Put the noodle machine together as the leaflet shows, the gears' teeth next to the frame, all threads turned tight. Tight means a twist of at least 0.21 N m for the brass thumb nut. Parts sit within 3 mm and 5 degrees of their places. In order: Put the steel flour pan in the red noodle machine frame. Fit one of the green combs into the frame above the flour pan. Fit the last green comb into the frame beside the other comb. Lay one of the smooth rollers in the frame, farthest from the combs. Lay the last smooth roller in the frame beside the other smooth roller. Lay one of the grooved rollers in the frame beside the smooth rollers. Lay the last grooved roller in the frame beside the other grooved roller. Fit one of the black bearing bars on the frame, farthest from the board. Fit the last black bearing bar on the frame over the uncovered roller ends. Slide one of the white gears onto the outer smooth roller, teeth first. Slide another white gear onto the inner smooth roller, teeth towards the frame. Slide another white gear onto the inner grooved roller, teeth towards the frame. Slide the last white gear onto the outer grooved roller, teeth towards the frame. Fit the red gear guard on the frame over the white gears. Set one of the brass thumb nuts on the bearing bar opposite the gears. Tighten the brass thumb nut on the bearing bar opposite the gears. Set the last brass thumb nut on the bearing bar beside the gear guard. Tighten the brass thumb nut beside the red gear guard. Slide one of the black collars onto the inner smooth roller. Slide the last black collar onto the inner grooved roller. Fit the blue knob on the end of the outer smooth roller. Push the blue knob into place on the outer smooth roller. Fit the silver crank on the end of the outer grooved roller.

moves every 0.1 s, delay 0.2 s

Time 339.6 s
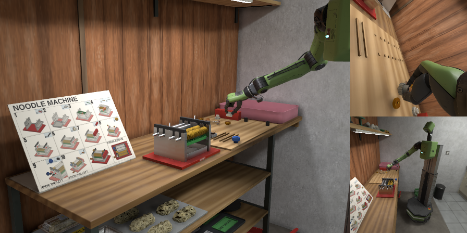C512 R572593697478588541403477499007t515531624i515561625m507545563r490543556e671521674

R473496424476498519500t502516495i503483494
R473489425476499519500
R472481426476499519500
R473474428476499520500
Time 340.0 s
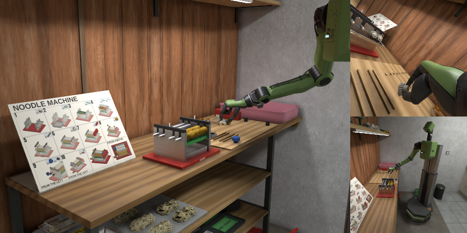C512 R560595663454588509412453509007t515531624i517561625m507545562r490543556e673538658

R475467434477499520500
R477463439478499520500
R480466447479501517500
R483477456481502513500
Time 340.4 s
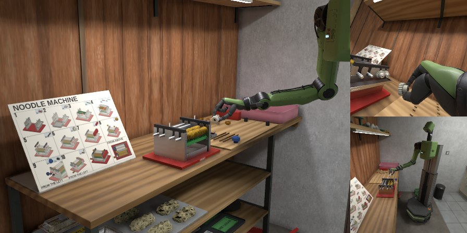C512 R548585636433573484426438525007t515531624i517561625m507545562r490543556e670551638

R489504473486503503500
R494529488490504494500
R497535496493503491500
R498528498495502492500
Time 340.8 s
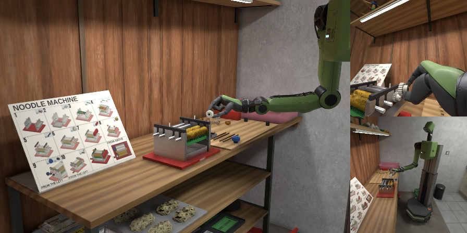C512 R540578616422555469437437546007t515531624i517561625m507545562r490543556e665558620

R499516499497501495500t503517495
hold
hold
hold
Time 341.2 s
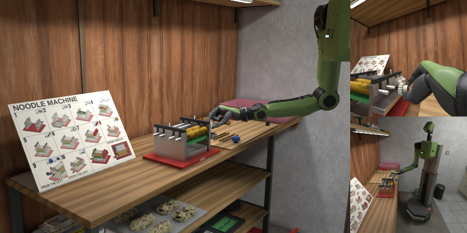C512 R539588615426559468434446552007t515531624i517561625m507545562r490543556e662559616

hold
hold
Rt502511497i500489497
Rt502507498i499493498
Ri500493498
